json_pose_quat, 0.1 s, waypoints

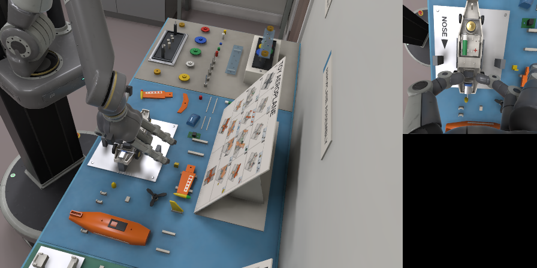R 441 22 72, -12 23 -96, 88 47 0, 23, tips 0 -24 157, 30 124 157, 0 22 161, -30 122 159. Base. Camera 1006 -385 887, -40 53 -75, 75 66 7
{"arm": {"position": [0.441, 0.022, 0.072], "rotation": [0.114, -0.511, -0.849, -0.068], "gripper": 0.023, "thumb": [0.000, -0.024, 0.157], "index": [0.030, 0.124, 0.157], "middle": [0.000, 0.022, 0.161], "ring": [-0.030, 0.122, 0.159]}, "base": [0.000, 0.000, 0.000]}

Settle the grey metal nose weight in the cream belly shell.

{"arm": {"position": [0.440, 0.022, 0.065], "rotation": [0.113, -0.511, -0.849, -0.069], "thumb": [0.000, -0.025, 0.158], "index": [0.030, 0.123, 0.158], "middle": [0.000, 0.022, 0.160], "ring": [-0.030, 0.126, 0.156]}}
